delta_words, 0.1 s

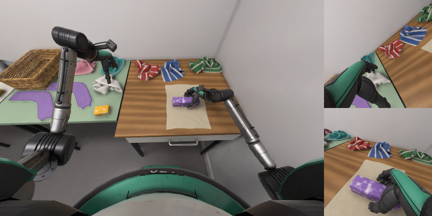R 151 509 405, -47 88 0, -2 -1 100, 67, tips 15 6 124, 21 88 125, 4 87 125, -12 88 121, -28 90 109. L -244 338 440, 0 100 0, 0 0 -100, 96, tips 15 12 123, 21 -106 124, 4 -106 125, -13 -107 122, -28 -104 102. Base. Head 0 52. Camera 1346, 0 82 57, 100 0 0

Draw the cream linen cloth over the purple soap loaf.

R right 1 up 4 near 1 tipright 1 open 1t500500500i500500500m500500500r500499500l500500500 L right 0 B500500500
